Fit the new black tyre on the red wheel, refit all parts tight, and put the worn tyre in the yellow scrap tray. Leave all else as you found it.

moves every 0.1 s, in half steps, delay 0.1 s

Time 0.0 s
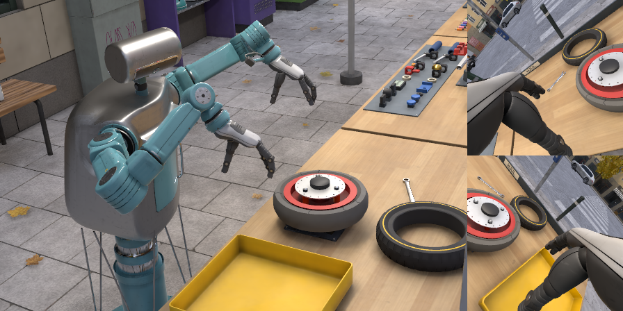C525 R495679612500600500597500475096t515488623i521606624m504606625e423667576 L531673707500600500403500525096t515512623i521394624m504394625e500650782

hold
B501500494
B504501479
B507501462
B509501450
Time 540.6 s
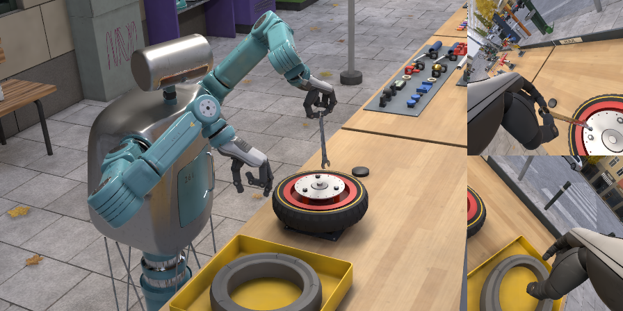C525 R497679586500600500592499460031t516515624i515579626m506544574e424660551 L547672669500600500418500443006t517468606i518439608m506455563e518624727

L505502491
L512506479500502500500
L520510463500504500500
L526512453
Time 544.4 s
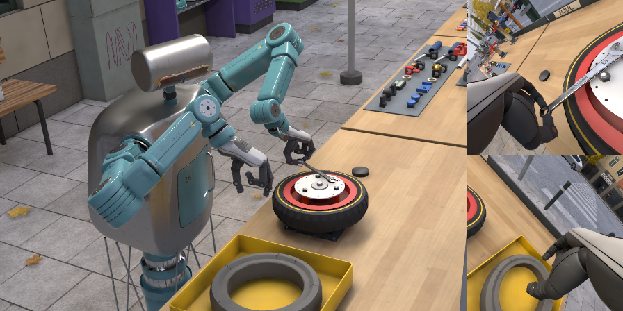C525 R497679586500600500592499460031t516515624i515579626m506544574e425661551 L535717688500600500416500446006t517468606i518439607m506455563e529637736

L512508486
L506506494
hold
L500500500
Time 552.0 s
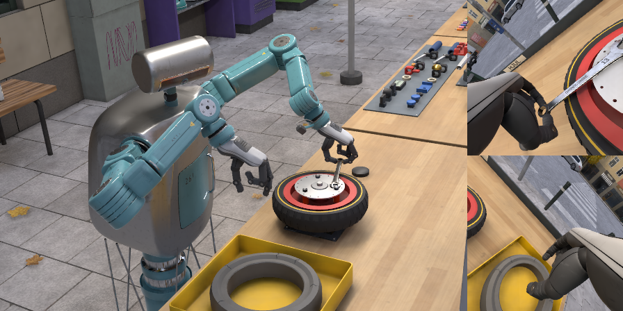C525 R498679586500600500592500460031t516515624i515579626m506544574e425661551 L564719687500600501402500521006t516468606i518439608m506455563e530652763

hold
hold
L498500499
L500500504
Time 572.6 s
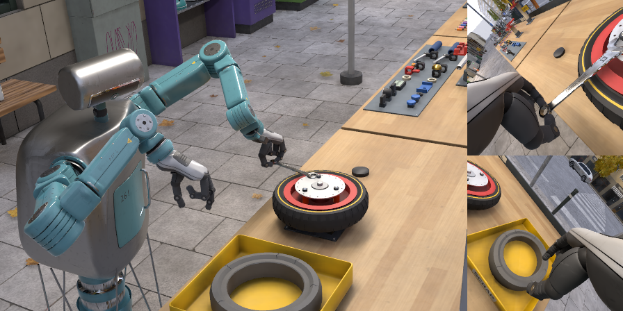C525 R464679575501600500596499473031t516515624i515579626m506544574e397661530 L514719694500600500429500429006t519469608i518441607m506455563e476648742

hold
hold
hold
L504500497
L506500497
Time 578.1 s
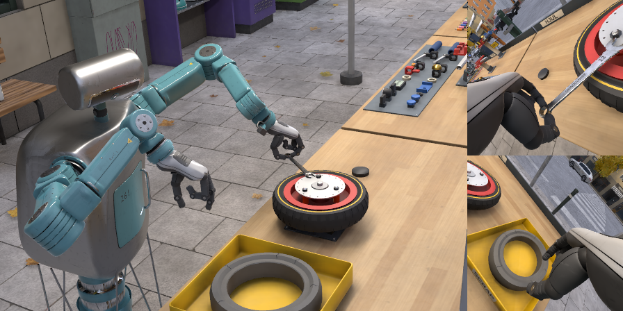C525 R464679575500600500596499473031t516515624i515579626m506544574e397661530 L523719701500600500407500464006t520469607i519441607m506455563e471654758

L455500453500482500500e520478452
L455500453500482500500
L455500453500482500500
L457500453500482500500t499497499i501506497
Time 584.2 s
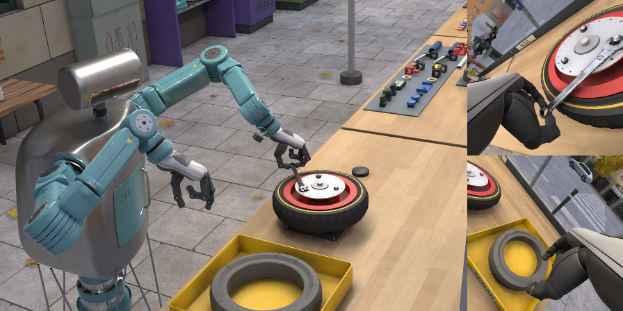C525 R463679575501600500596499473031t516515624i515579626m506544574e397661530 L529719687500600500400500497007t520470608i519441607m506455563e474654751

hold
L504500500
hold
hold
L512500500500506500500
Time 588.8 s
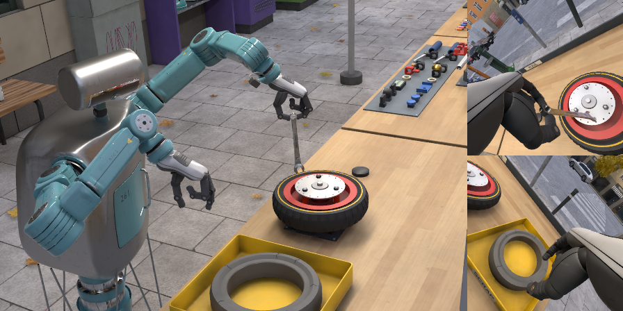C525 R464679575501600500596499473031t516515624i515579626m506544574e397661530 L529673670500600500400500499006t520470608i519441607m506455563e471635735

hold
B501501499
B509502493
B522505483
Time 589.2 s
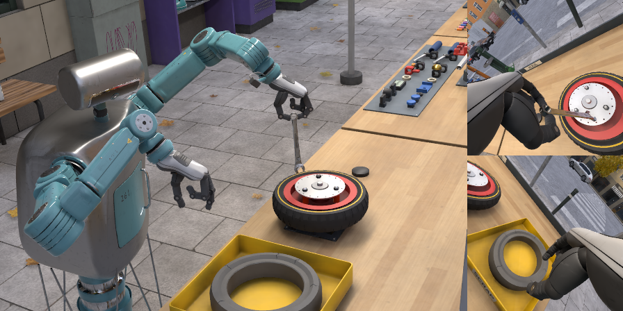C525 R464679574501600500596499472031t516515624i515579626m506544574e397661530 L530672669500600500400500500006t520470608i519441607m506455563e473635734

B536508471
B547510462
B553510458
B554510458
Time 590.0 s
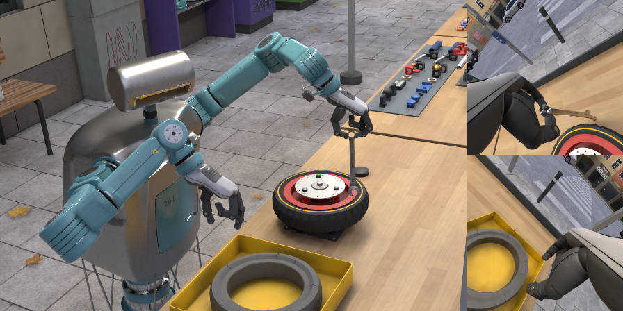C525 R481679552500600500589500454031t516515624i515579626m506544574e406661523 L565673632499600500402499520006t520470608i519441607m506455563e522635707

hold
hold
hold
hold
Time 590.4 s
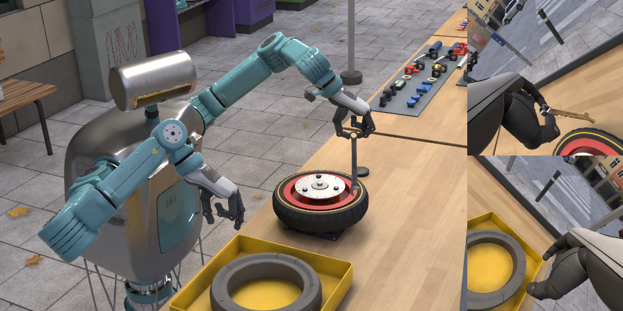C525 R481679552501600500589499454031t516515624i515579626m506544574e406661523 L565673632500600500402500520006t520470608i519441607m506455563e521635707

hold
hold
L506500506
L514504512
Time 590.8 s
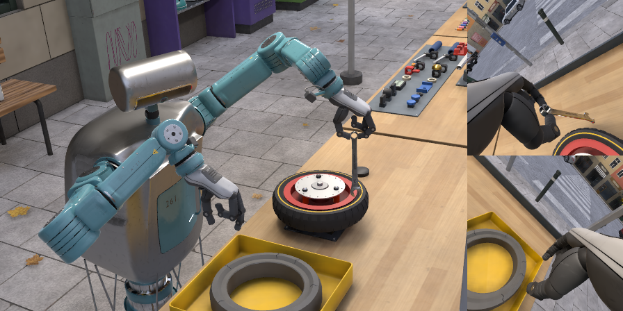C525 R481679552500600500589499454031t516515624i515579626m506544574e406661523 L565673632500600500402500520006t520470608i519441607m506455563e522635708

L528508524500498500500
L540510536
L555514549500496500500
L567518560500496500500
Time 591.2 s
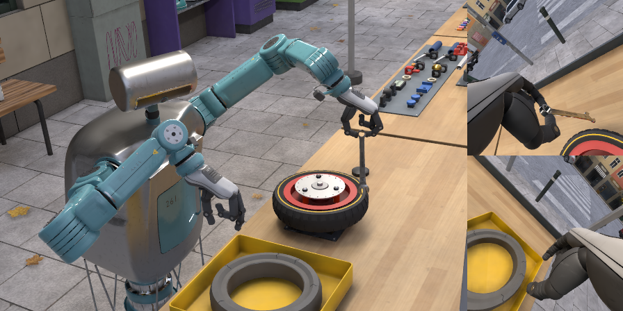C525 R481679552501600500589499454031t516515624i515579626m506544574e406661523 L574675639500600500402500518006t520470608i519441607m506455563e523639712

L577520568500494500500e508524532
L581520572e505520528
L581520572501496498500
L581522572501494498500
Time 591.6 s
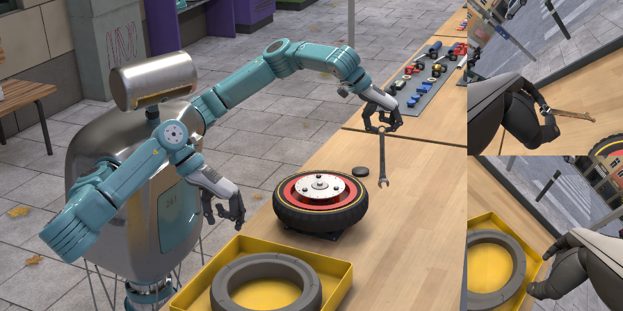C525 R481679552500600500589499454031t516515624i515579626m506544574e406661523 L591679654500600500401500515006t520470608i519441607m506455563e525644718

L583522573500494500500
L581520572500494500500
L575522567
L567528557499496497500
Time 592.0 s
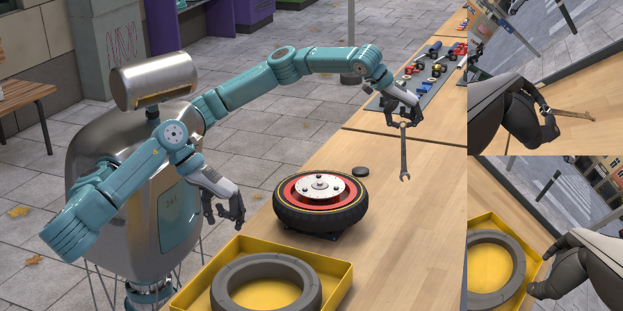C525 R481679552501600500589499454031t516515624i515579626m506544574e406661523 L608684669499600500401499511006t520470608i519441607m506455563e528650717

L549542543e513522493
L534554530501498498500
L516558516
L506558506
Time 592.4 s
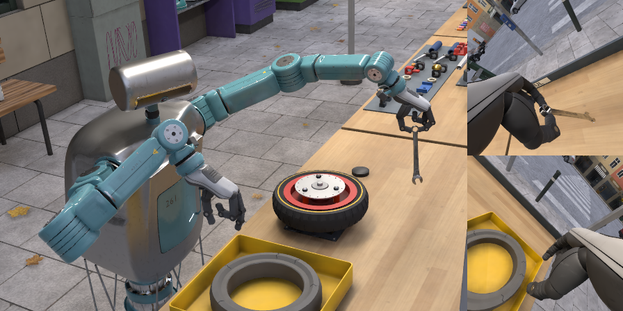C525 R481679552501600500589499454031t516515624i515579626m506544574e406661523 L616695676500600500400500510006t520470608i519441607m506455563e530656717

L502542501
L498526499
L498510499
hold
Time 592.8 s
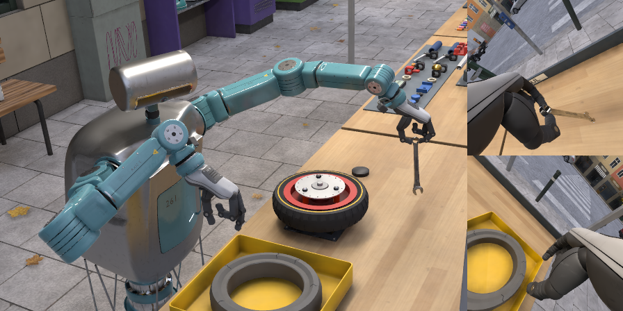C525 R481679552500600500589499454031t516515624i515579626m506544574e406661523 L616701676500600500400500510006t520470608i519441607m506455563e531658719

hold
L497508496
L493520492500502500500
L489532487500506500500
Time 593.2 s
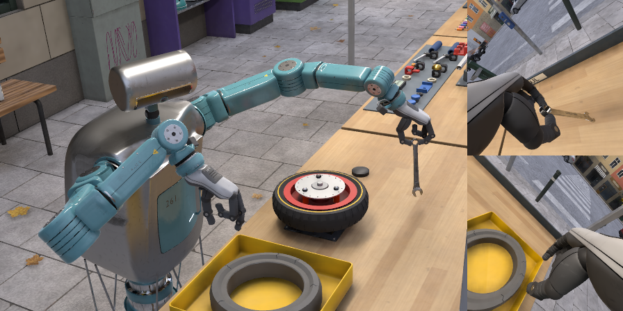C525 R481679552500600500589499454031t516515624i515579626m506544574e406661523 L615703676500600500401500510006t520470608i519441607m506455563e531659720

L489536487500506500500
L492534498500504500500
L498530512e496506516
L503528536e496508523
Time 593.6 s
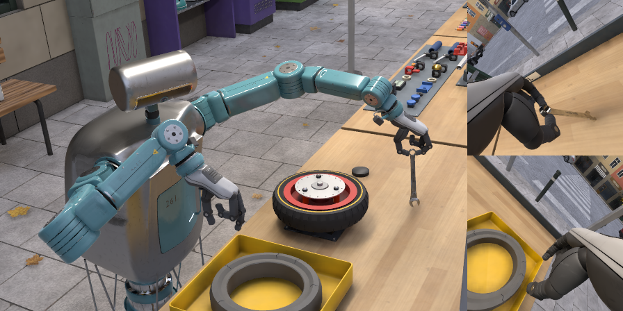C525 R481679552500600500589499454031t516515624i515579626m506544574e406661523 L614711675500600501401500513006t520470608i519441607m506455563e531662722

L508528555e494514531
L510544572e492522539
L510554577
L508562573
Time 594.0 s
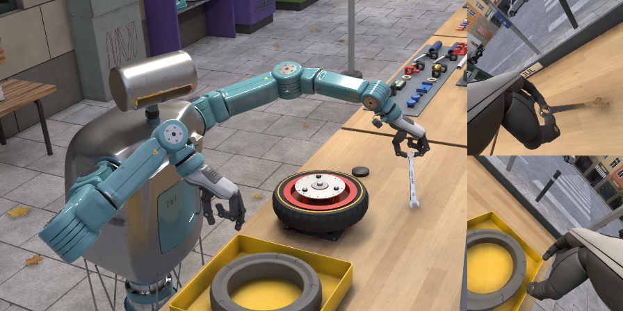C525 R481679552500600500589500454031t516515624i515579626m506544574e406661523 L616719689500600500401500513006t520470608i519441607m506455563e529666730

L507570566
L508574552
L507572538
L504562525
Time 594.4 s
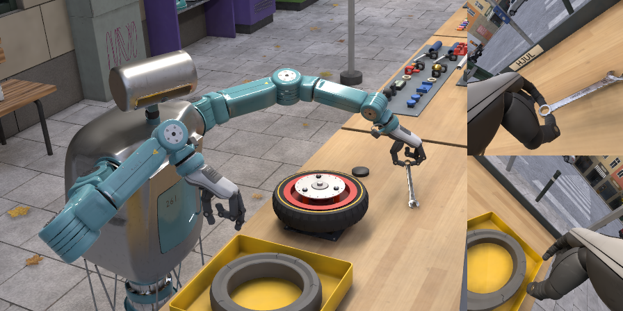C525 R481679552500600500589499454031t516515624i515579626m506544574e406661523 L617734701500600500401500513006t520470608i519441607m506455563e528673734

L502550517
L500544512
L501542507e504512493
L502536505
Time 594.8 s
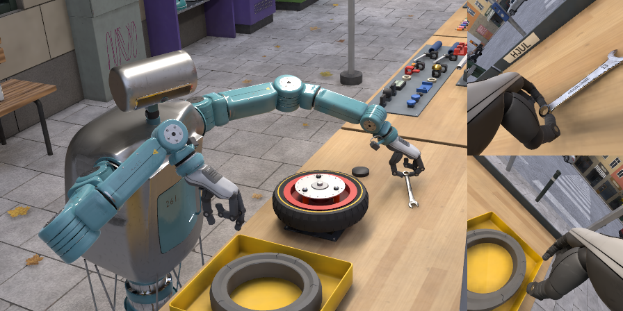C525 R481679552500600500589499454031t516515624i515579626m506544574e406661523 L618745703500600500401500513006t520470608i519441607m506455563e529678734

L501524503
L499514502
hold
hold
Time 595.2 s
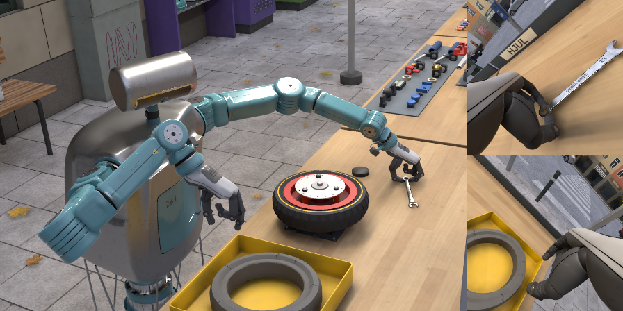C525 R481679552501600500589499454031t516515624i515579626m506544574e406661523 L618748704500600500401500513006t520469607i519441607m506455563e529679733

Lt500497499i501505498
Lt500499499i500502499
Lt500501500i500499500
Lt500502500
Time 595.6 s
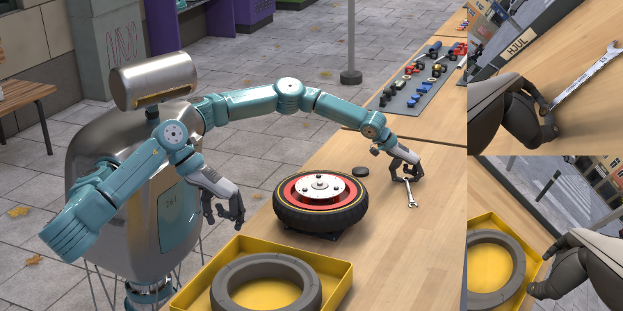C525 R481679552500600500589499454031t516515624i515579626m506544574e406661523 L618748704500600500401500513007t520469607i519440607m506455563e529679733

Lt500503500i500499499
Lt500503501i500498500
Lt499506501i499493500m500500502
Lt497511501i498489500m500501506
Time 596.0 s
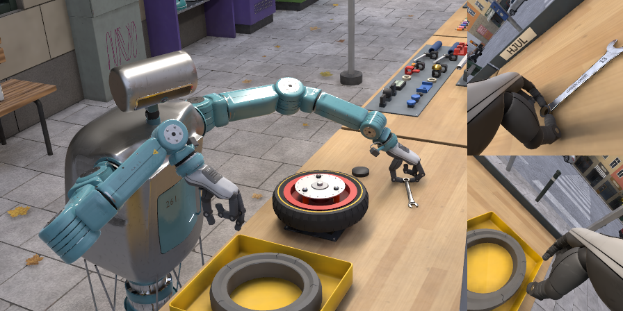C525 R481679552500600500589499454031t516515624i515579626m506544574e406661523 L618748704500600500401500513011t519472606i518436607m506455563e529679733

Lt497511501i498492500m500502507
Lt497509500m500501507
Lm500500506
Lt499501499
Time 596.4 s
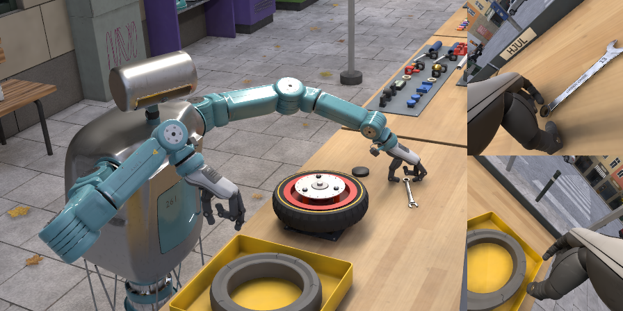C525 R481679552500600500589499454031t516515624i515579626m506544574e406661523 L618748704500600500401500513024t516482607i517429607m506457572e529679733

Lt500496499i500503499m500500501
Lt501494499i501505499m500500497
Lt501493499i501505499
L502498501m500500497
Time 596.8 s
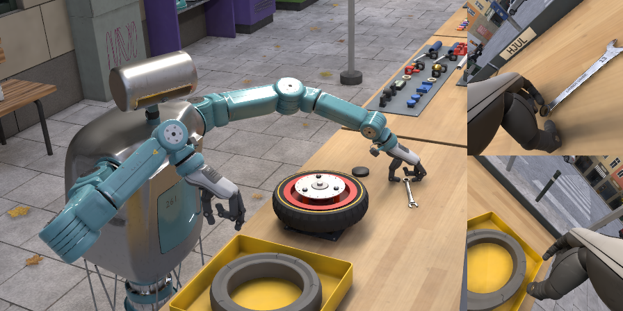C525 R481679552500600500589499454031t516515624i515579626m506544574e406661523 L618748704500600500401500513017t516477605i518433606m506457571e529679733

L502486501t501496500i500501500m500500497
L501470498t500502501i499495501m500500504
L500454500
L500454500i499496501
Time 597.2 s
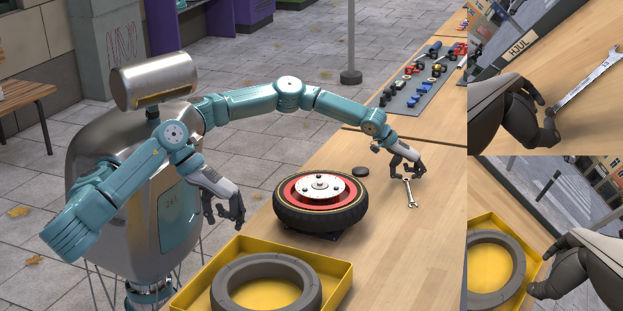C525 R481679552500600500589499454031t516515624i515579626m506544574e406661523 L618743704500600500401500513017t517476606i517430607m506457573e529677734

hold
L500494500t500501500
hold
L500494500
L500472500
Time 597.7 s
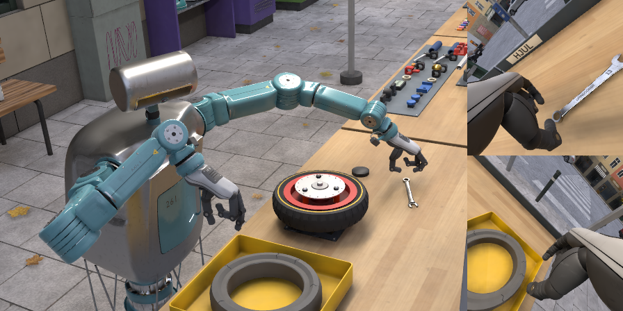C525 R481679552500600500589499454031t516515624i515579626m506544574e406661523 L618739704500600500401500513020t517477606i517429607m506457574e528675735

L500452500
L500444500
L500448500
L500456500
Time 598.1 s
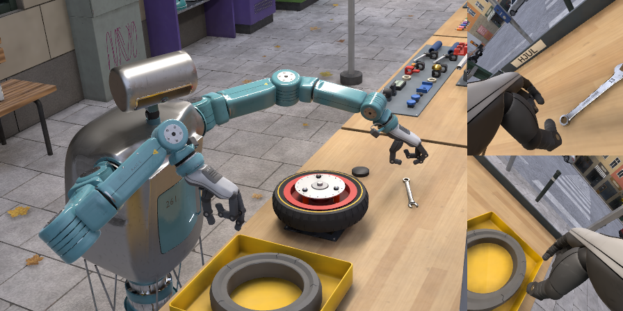C525 R481679552500600500589499454031t516515624i515579626m506544574e406661523 L618730704500600500401500513020t517477606i517429607m506457574e527672736

L500466500
L500482500
hold
hold
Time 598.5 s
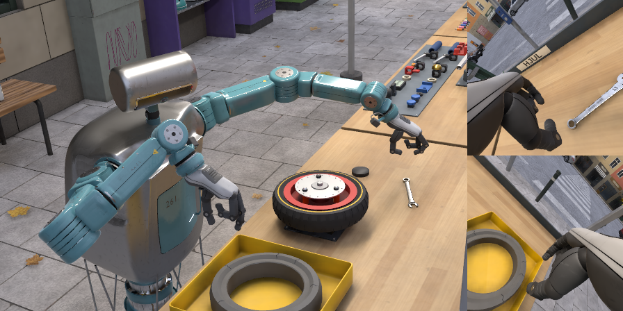C525 R481679552500600500589499454031t516515624i515579626m506544574e406661523 L618724704500600500401500513020t517477606i517429607m506457574e527670736

hold
Lt500501503i500498504m500500502
Lt501507511i500489513m499498516
Lt502519517i501477517m498481539
Lt498528514i504470511m498457546
Lt499526506i504482504m499448532
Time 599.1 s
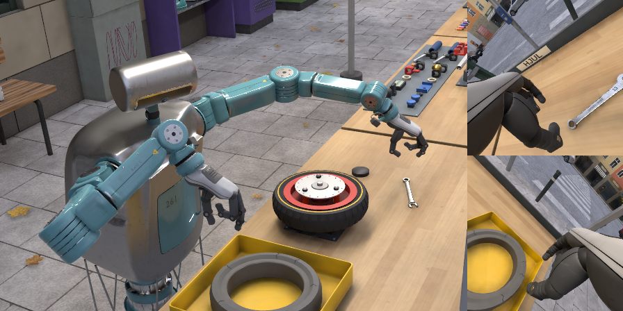C525 R481679552500600500589499454031t516515624i515579626m506544574e406661523 L618724704500600500401500513046t518490621i517410624m505449604e527670736

Lt498515500i503493500m500461512
Lt499506499i502497499m500481501
Lt499503499m500487500
hold
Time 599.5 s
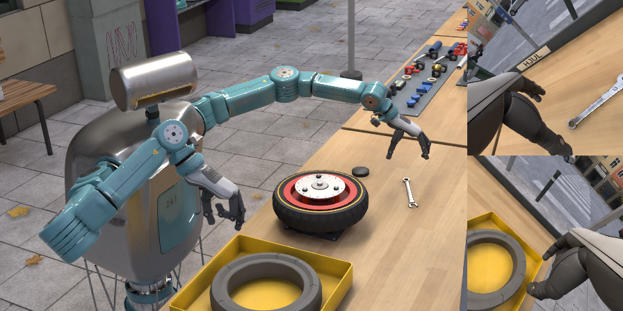C525 R481679552500600500589499454031t516515624i515579626m506544574e406661523 L618724704500600500401500513096t516511623i521396625m504401625e527670736

hold
L493500505500492500500t500491501i500509501m500509499
L483502511500482500500m500511499
L467506518500466500500t500492501i500508501m500511500
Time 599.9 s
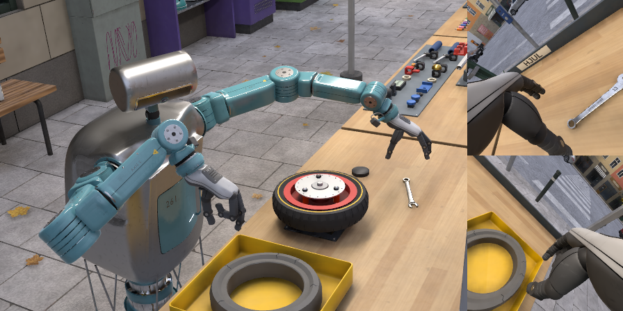C525 R481679552500600500589500454031t516515624i515579626m506544574e406661523 L617724705500600500400500509092t515507624i521400625m504400625e526669738

L453508527499450502500t500494500i500506500e479486534
L444508535500438500500t500499500i500502500m500501500e480486532
L438510539500430500500t500495501i500504501m500502500e479490530
L435512539500428500500t500497500i500502500
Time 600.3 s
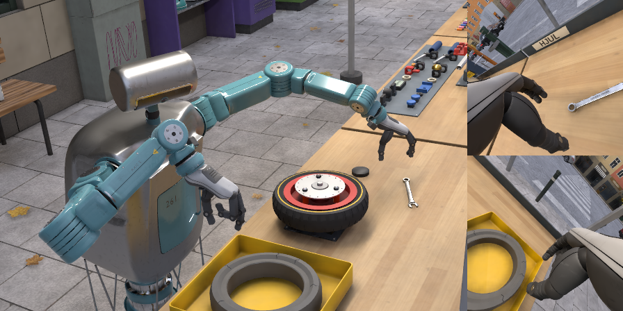C525 R481679552500600500589499454031t516515624i515579626m506544574e406661523 L606726711500600500404500471079t516501624i521407625m504407625e522667745

L435510539499428502500t500496500i500503500m500501500
L436510538499428502500t500493500i500504500m500502500
L439510537499432502500t499500500i500499500m500501500
L446510532501442503500i500499500
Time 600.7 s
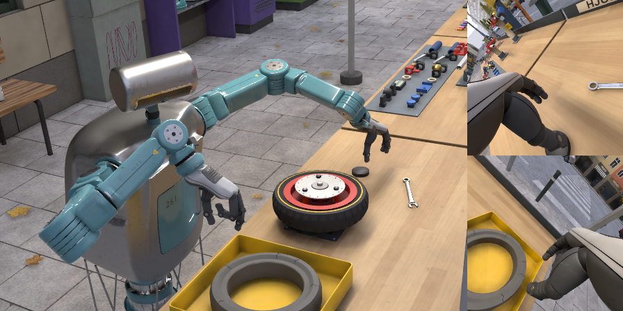C525 R481679552500600500589499454031t516515624i515579626m506544574e406661523 L593728719501600500431500427070t515495625i521411626m504409625e519668749

L459512525501456503500t500503500
L476516514501474503500
L491520504499488502500
L498514499
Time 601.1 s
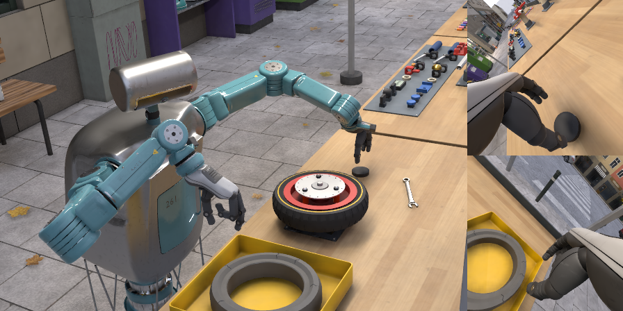C525 R481679552500600500589499454031t516515624i515579626m506544574e406661523 L586730724500600500454500411073t515497625i521409626m504409625e519669749

L500506500
hold
hold
L499508497
L498518495
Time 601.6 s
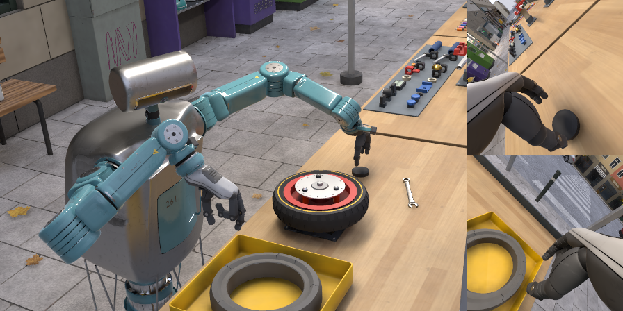C525 R481679552500600500589499454031t516515624i515579626m506544574e406661523 L585732724500600499455499411073t515497625i521409626m504409625e520670749

L499528493e508500490
L498534495503500499500
L497532496
L499530497500500500500
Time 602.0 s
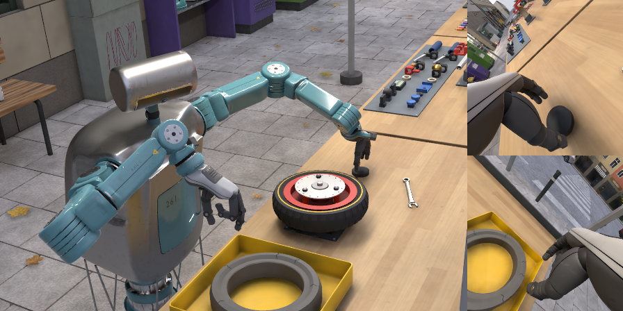C525 R481679552500600500589499454031t516515624i515579626m506544574e406661523 L585738723500600501455501411073t515497625i521409626m504409625e521671747

L501524498
L500520500
hold
hold
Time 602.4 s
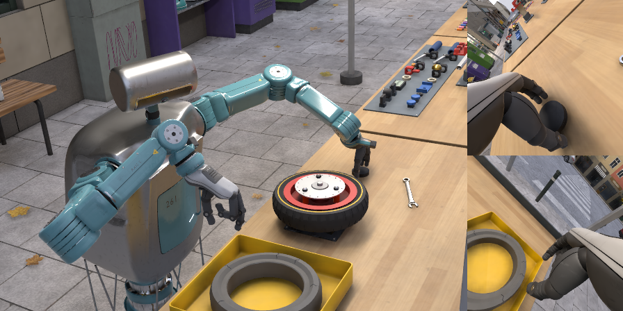C525 R481679552500600500589499454031t516515624i515579626m506544574e406661523 L585743722500600500455500411073t515497625i521409626m504409625e522672746

L500500500
hold
Lt500499500i500502500m500503500
Lt500497500i500504500m500505500
Li500504500m500505500
Lt500497500i500504500m500505500
